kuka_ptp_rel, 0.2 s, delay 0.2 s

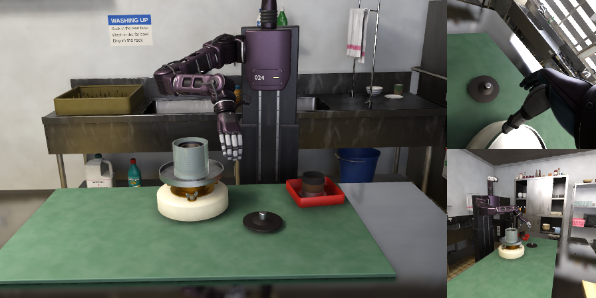R joints 72 37 -77 97 52 -65 42, 573 -74 214, -1 1 -100, 94 34 0, 76, tips 12 -12 103, 17 75 105, 3 78 105, -11 78 102, -23 81 89. Torso joints 750. Base. Camera 1669 64 601, -94 -14 -32, -15 99 -2

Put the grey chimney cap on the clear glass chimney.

PTP_REL {A1 -0.31, A2 -6.41, A3 -2.71, A4 -8.38, A5 -0.88, A6 3.70, A7 -1.08}
GRIP(45.3)
SET_thumb({thumb_x 0.1, thumb_y 9.0, thumb_z 0.2})
SET_index({index_x 0.0, index_y -1.7, index_z 0.1})
SET_little({little_x 0.0, little_y -2.1, little_z -0.2})
